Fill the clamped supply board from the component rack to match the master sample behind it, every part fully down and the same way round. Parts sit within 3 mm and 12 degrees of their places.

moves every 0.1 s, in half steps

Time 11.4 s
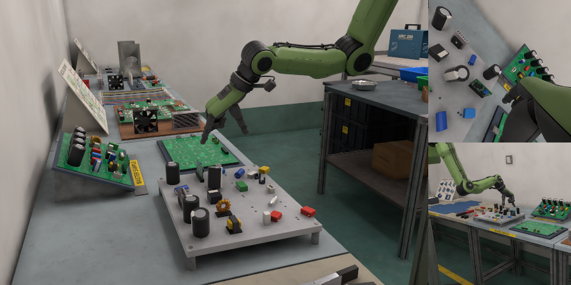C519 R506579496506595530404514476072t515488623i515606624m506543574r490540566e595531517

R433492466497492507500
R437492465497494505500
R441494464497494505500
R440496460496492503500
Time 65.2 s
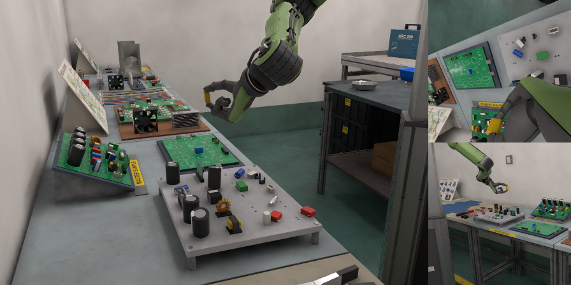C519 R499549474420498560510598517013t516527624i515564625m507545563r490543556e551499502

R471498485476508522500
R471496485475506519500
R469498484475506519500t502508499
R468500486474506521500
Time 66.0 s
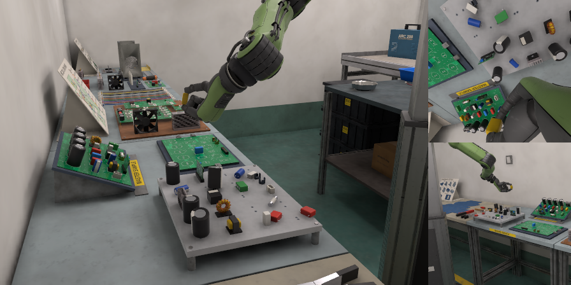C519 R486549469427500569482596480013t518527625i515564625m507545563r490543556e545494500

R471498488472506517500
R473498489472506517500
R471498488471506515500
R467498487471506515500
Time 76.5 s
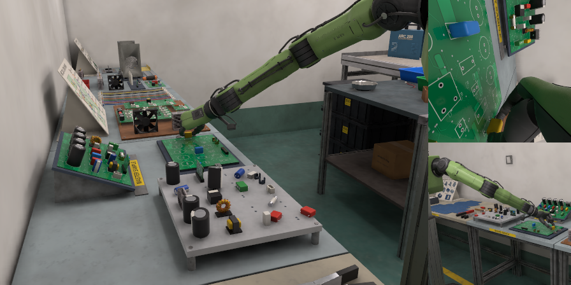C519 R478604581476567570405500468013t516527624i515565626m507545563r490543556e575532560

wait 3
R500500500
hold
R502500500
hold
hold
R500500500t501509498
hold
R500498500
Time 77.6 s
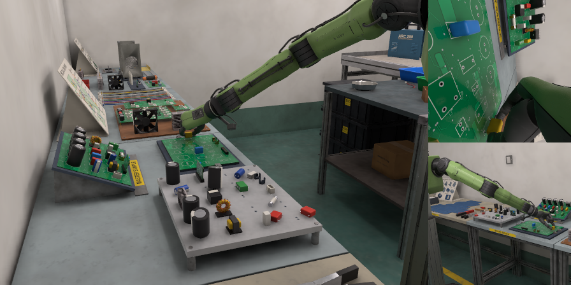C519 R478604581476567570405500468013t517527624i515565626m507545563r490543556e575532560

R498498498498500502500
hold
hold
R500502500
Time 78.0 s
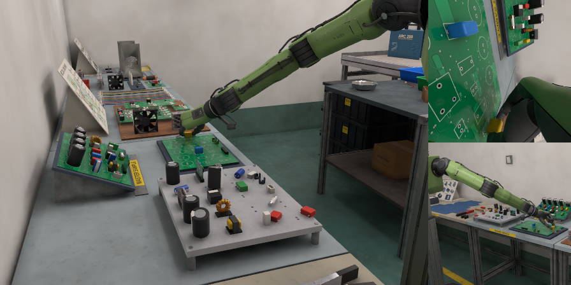C519 R478604581476568570405499468013t517527624i515565626m507545563r490543556e575532560

R500504500
R500504498
R500504498
R500504498500500500500
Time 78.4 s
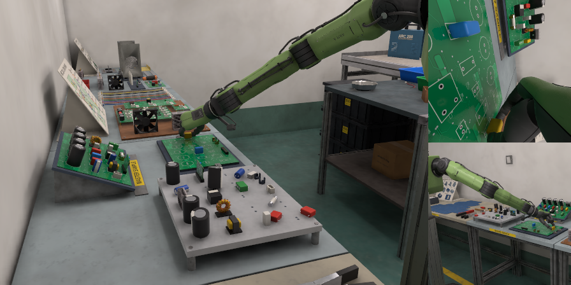C519 R478605581476568570405499468013t517527624i515565626m507545563r490543556e575533560

R502504500
hold
R500502498
hold
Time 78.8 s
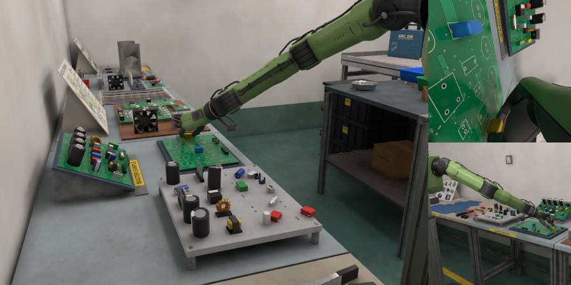C519 R478606581476568570405499468012t517527624i515565626m507545563r490543556e575533560

hold
R500500500t502511497i502488497
R500500502t501508498i501491498
Rt501510497i501489497
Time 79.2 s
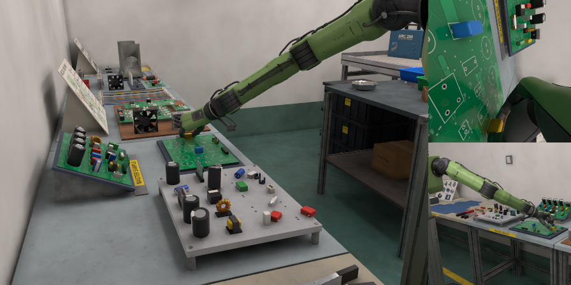C519 R478606581476568570405499468012t516528624i515565626m507545563r490543556e575534560

R500502502t501508498i501491498
R500504502
R500506500
R500506500t502510498i502489497
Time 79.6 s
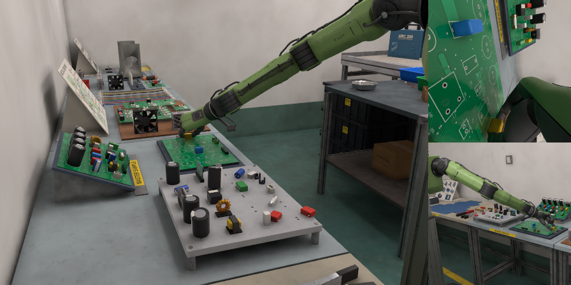C519 R478606581476568570405499468012t516528624i515565626m507545563r490543556e575534559

R500506500t502512497i502487496
Rt502514496i502485495
Rt503516495i503484494
Rt503518494i503482494
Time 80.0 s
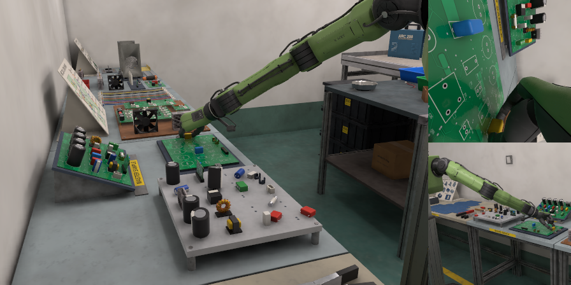C519 R478606581476568570405499468012t516528624i515564625m507545563r490543556e575535559

Rt502515496i502486496
R500504500t501505499i501495499
R500502500t500499500i500501500
R500500502t500497500i500502500
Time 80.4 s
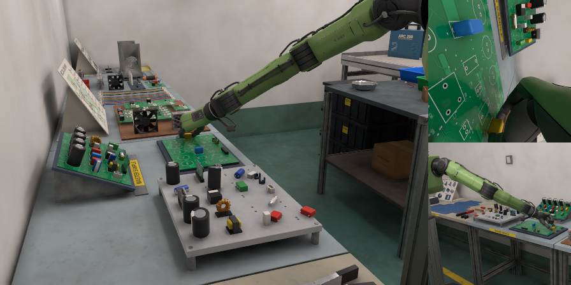C519 R478606581476568570405499468013t515527624i515565625m507545563r490543556e575534559

Rt500497500i500503500
R500492502t500496500i500504500
R502484502t500496500i500506500m500499505r500498504
R502474500502500502500i500504500m500499506r500497506
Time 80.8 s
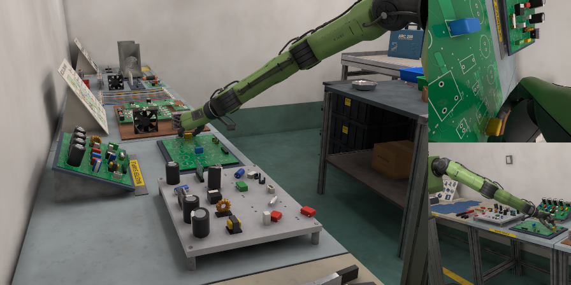C519 R478605582476568570405499468020t515523624i515570625m507545564r490543556e575532560

R502472500m500500506r500498507
R500478500502500500500m500500506r500499506
Rm500500505r500500504
Rm500500502r500500503
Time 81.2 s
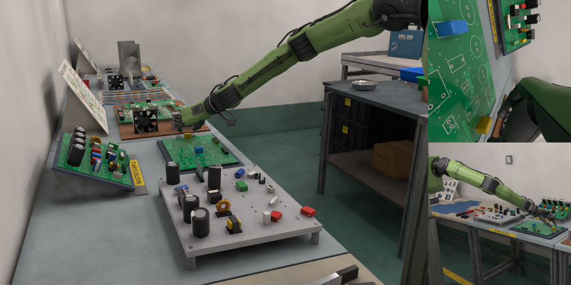C519 R478601582476567571405499468022t515521624i515572625m507544572r490540565e574527562

Rm500500502
hold
R500490498
R500474498e498472502
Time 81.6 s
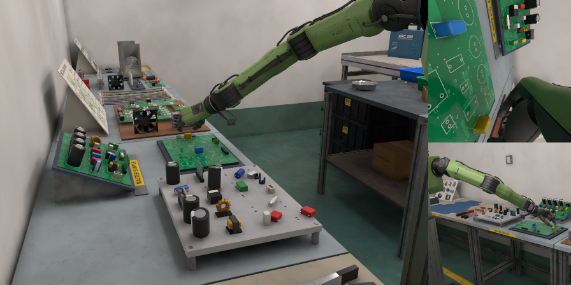C519 R478599582476566571405499468022t515521624i515572626m507544574r490540566e573526562

R500458500e498456502
R500446500e496442502
R502446500e496440504
R500450500e498448502
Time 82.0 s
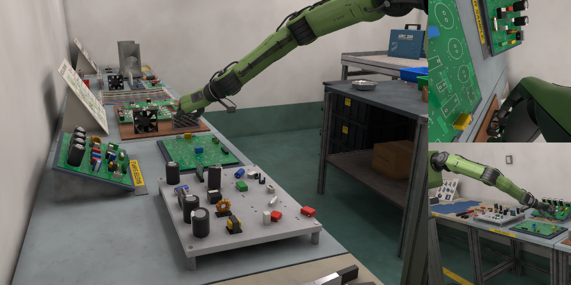C519 R478589582476566571405499468022t515521624i515572626m507544574r490540566e573514563

R500456500e500456500
R500462500e504466498
R500474498e506486496
hold
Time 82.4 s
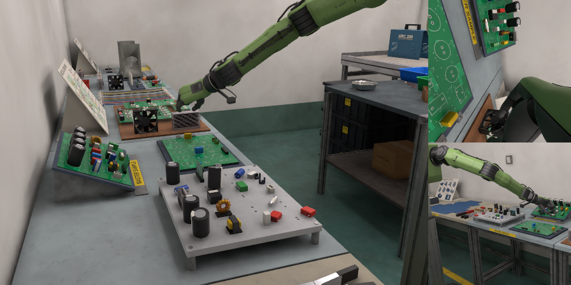C519 R478582582476567571405499468022t515521624i515572626m507544574r490540566e573508562

R500500500
hold
hold
hold
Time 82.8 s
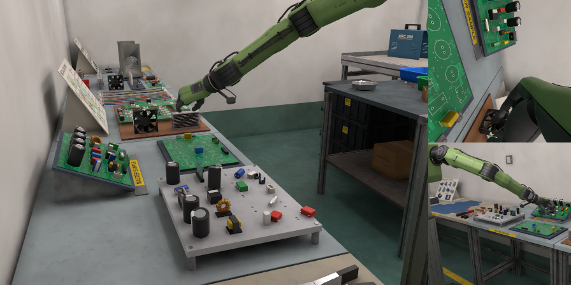C519 R478582582476567571405499468022t515521624i515572626m507544574r490540566e574508562

R508494484500496498500
R516492466500490494500
R527496446500486490500
R533502432500484486500
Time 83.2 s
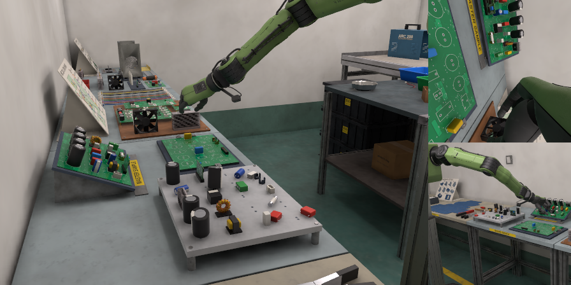C519 R482582574474568569408504461022t515521624i515572626m507544574r490540566e572501563

R537502424502484484500
R537502422506486486500
R539504421506488488500
R539504423506488492500
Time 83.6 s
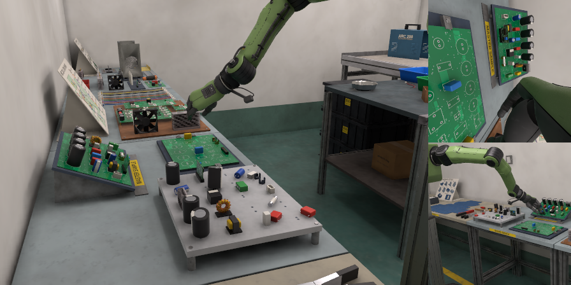C519 R489582557473567569413514452022t515521624i515572626m507544574r490540566e564489561

R539502425506484492500
R539500427504484492500
R539500427502482492500
R539500427500482492500
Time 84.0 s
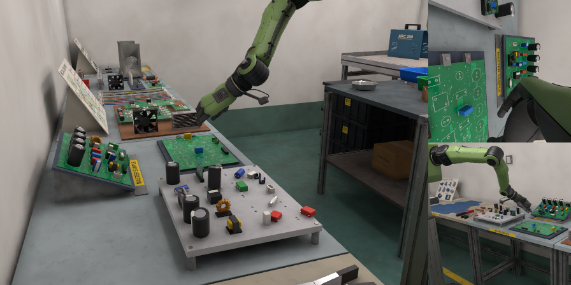C519 R497582542468567567420519443022t515521624i515572626m507544574r490540566e563488560

R539500429498480492500
R541500429496478492500
R539498427494478492500
R537496426492476494500
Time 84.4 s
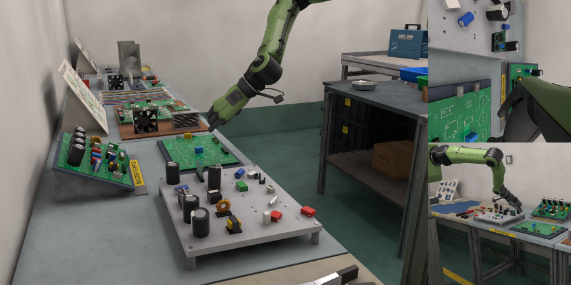C519 R505582526462571559432522430022t515521624i515572626m507544574r490540566e564489561

R537498426492476494500
R539500429490476496500
R537500430490476498500
R537500430490474500500
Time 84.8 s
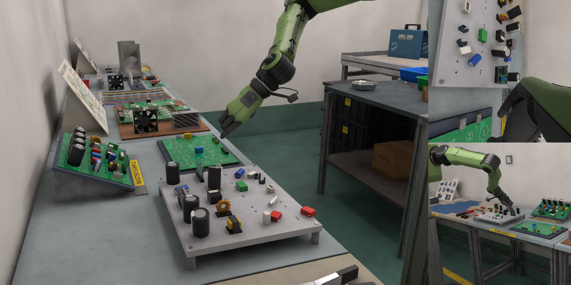C519 R513582511454575547445518418022t515521624i515572626m507544574r490540566e571497564

R539502429490474504500
R539502427490476506500
R539500427490478508500
R537500426490478510500
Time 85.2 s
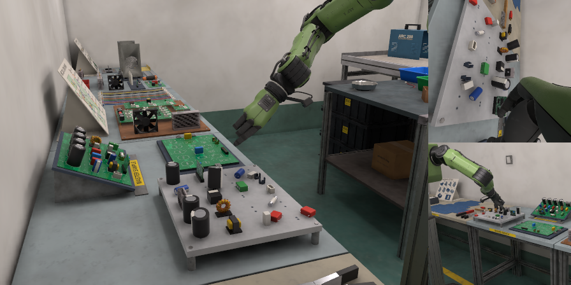C519 R520582496444576533460510409022t515521624i515572626m507544574r490540566e585514565

R537502426492480510500
R537504428492482512500
R533506436494486512500
R527508448496488510500
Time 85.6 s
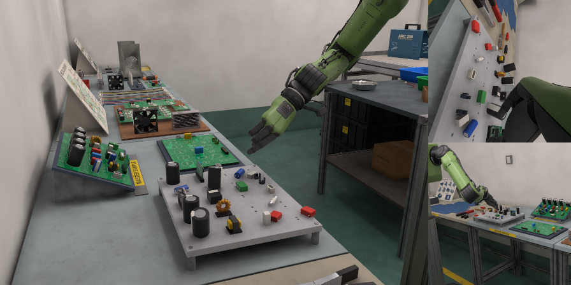C519 R527583481435572523470503405022t515521624i515572626m507544574r490540566e602535556

R518516466498492506500
R510520482498496504500
R504514492
hold
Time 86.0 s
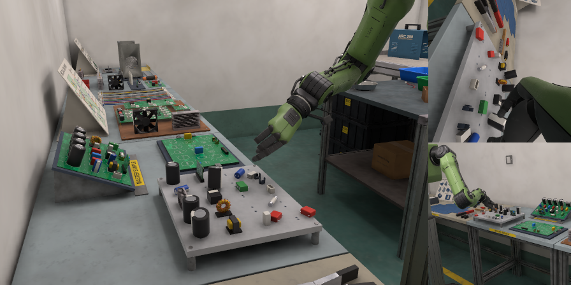C519 R529586477432571520472501404022t515521624i515572626m507544574r490540566e611543549

hold
hold
hold
hold
B500500504
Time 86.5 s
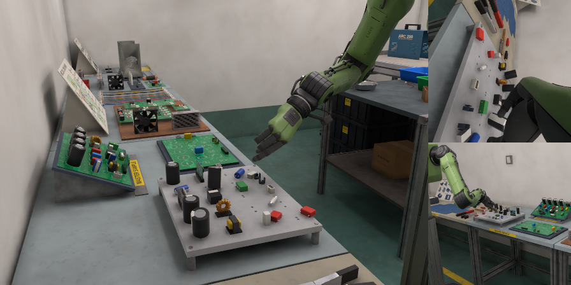C519 R529586477432571520473501404022t515521624i515572626m507544574r490540566e611543549

B500500511
B500500520
B500500529
B500500537
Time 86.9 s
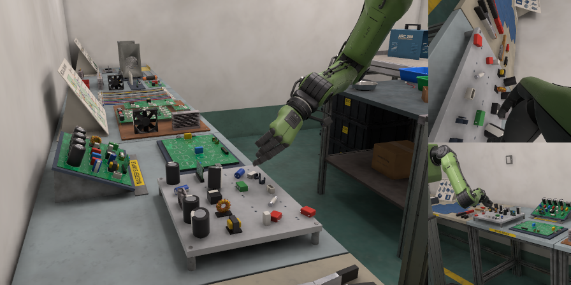C519 R528586470431571516479501402022t515521624i515572626m507544574r490540566e606543547

B500500544
B500500551
R502500498 B500500558
B500500565
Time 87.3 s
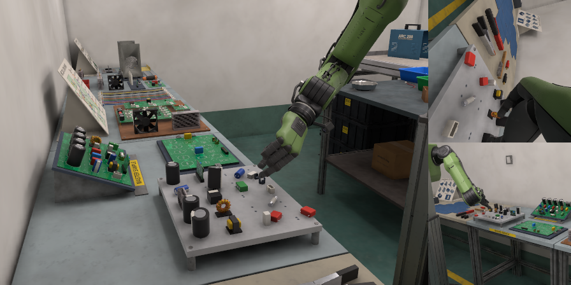C519 R529586451430571505494501400022t515521624i515572626m507544574r490540566e595543540

R500500498 B500500570
B500500574
B500500578
B500500581
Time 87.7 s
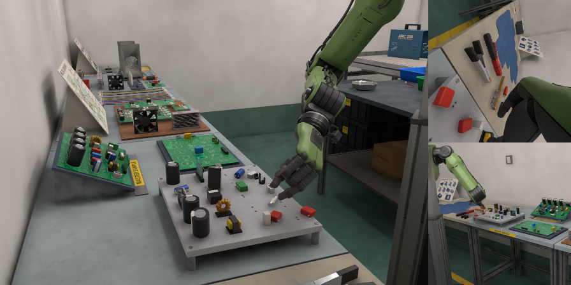C519 R535586425430571489516501401022t515521624i515572626m507544574r490540566e581543527

B500500584
B500500586
B500500588
B500500587
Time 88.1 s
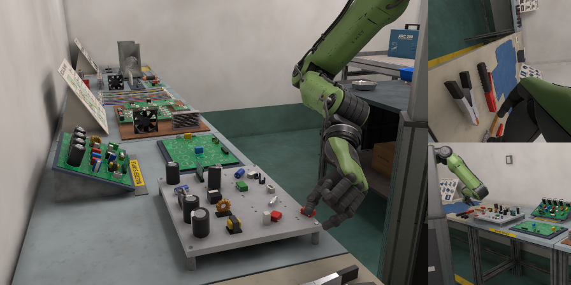C519 R549586398435571473540501408022t515521624i515572626m507544574r490540566e568543508

B500500586
B500500584
B500500582
B500500579
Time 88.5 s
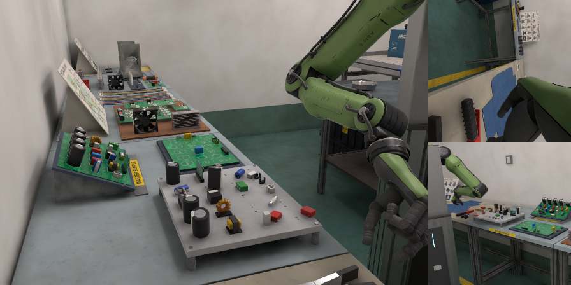C519 R568586376444571458561501420022t515521624i515572626m507544574r490540566e560543487

B500500575
B500500570
B500500564
B500500558
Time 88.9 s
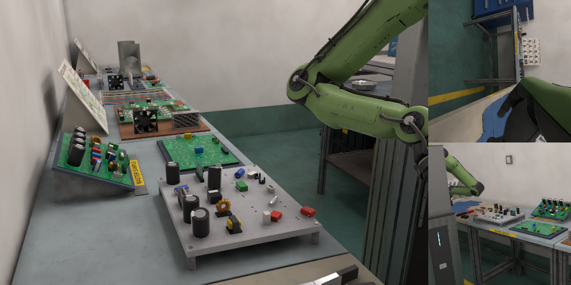C519 R587586361453571448575501434022t515521624i515572626m507544574r490540566e557543468

B500500551
B500500544
B500500536
B500500528
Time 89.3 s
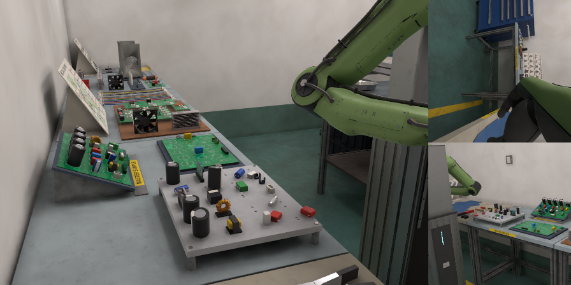C519 R600586354460571442583501444022t515521624i515572626m507544574r490540566e557543456

B500500520
R498500501 B500500512
B498500504
B490500500
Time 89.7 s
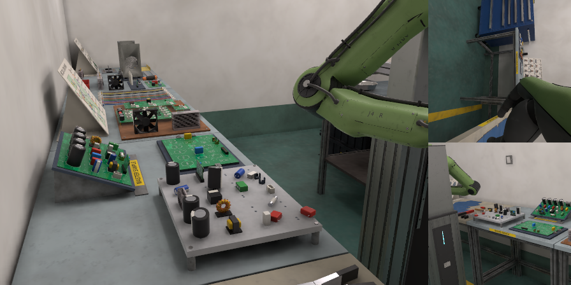C519 R603586353462571441584501446022t515521624i515572626m507544574r490540566e557543452

B478500499
B465500499
B453500499
B444500499
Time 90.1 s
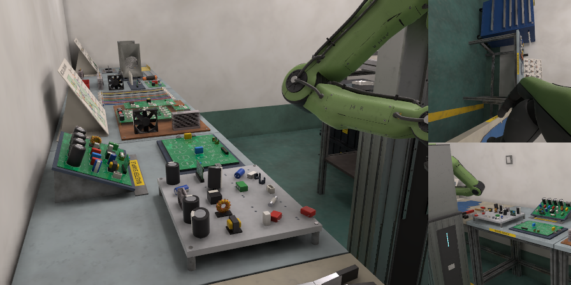C519 R598586368461571441584501446022t515521624i515572626m507544574r490540566e554543465

B437500500
B434500500
B434500500
B437500500
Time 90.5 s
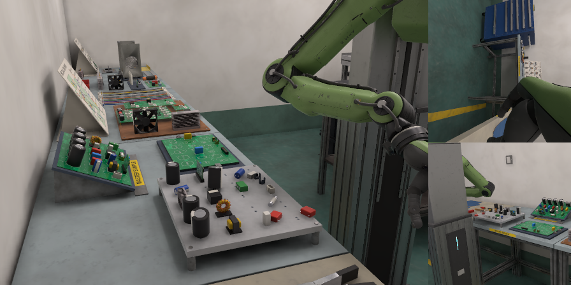C519 R591586395461571441584501446022t515521624i515572626m507544574r490540566e546543490

B442500500
B451500500
B462500499
B475500500
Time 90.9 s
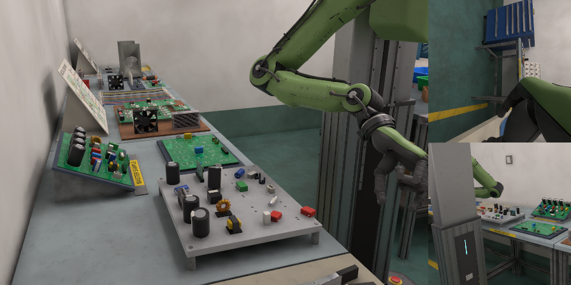C519 R585585414461571441584501446022t515521624i515572626m507544574r490540566e540543511

B488500500
B497500493
B501500478
B501500460
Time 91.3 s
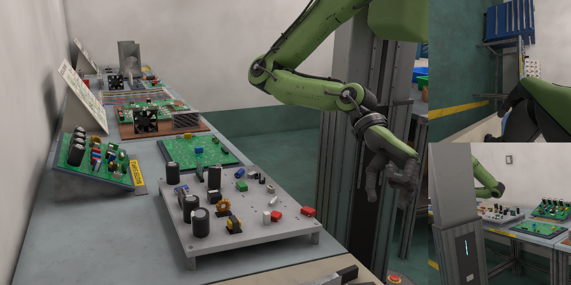C519 R581586416459571443582501443022t515521624i515572626m507544574r490540566e539543516

R497498503 B500500445
B500500435
R499500503 B500500431
B500500434
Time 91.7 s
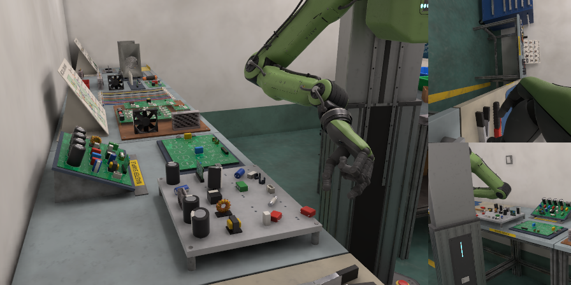C519 R561586428449571451570501429022t515521624i515572626m507544574r490540566e538542532

B500500442
B500500455
B500500472
hold
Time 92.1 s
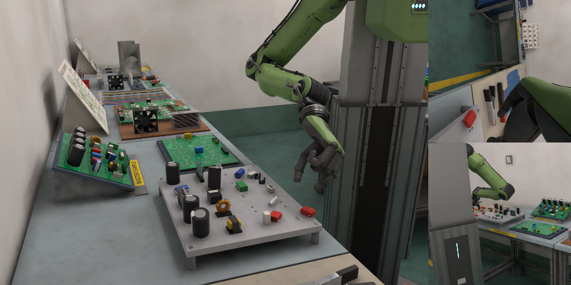C519 R550586437444571457561501421022t515521624i515572626m507544574r490540566e540542545

R503500498
hold
hold
hold
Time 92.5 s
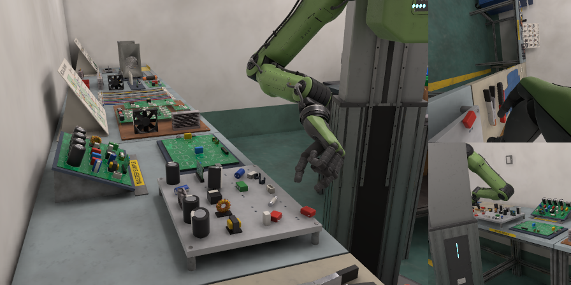C519 R551586436444571457562501421022t515521624i515572626m507544574r490540566e540543545

R502510499
R504520495498500501500
R505532494
R505538494498500501500
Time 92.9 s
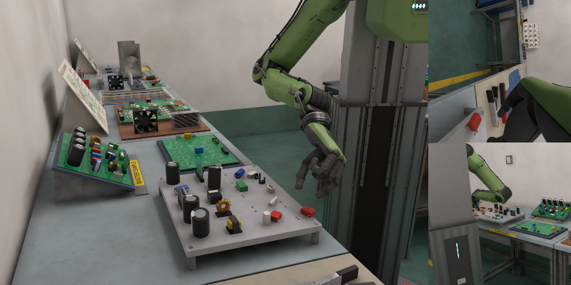C519 R551591435444570457561501421022t515521624i515572626m507544574r490540566e545546545

R505536497498500501500
R505528497498498501500
R503522498
R499516498
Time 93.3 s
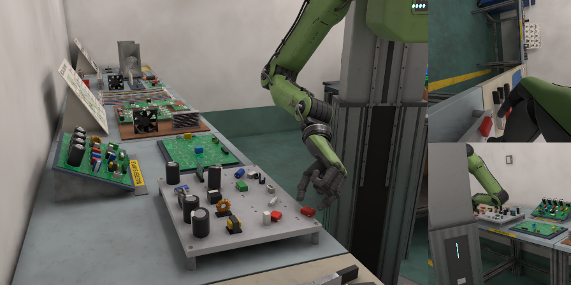C519 R552596435443569456562500422022t515521624i515572626m507544574r490540566e551549545

R500508500
R500504500500500500500
hold
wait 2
R498504501
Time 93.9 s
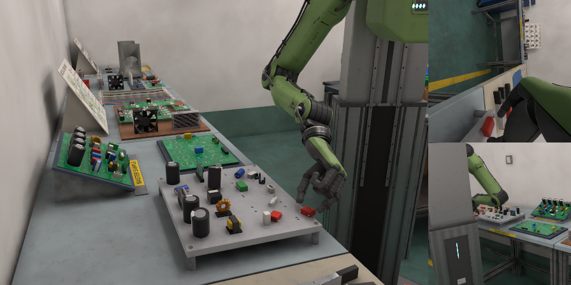C519 R552597434443569456562500421022t515521624i515572626m507544574r490540566e552550545

R497508500
R497510500
R499510498
R500510500
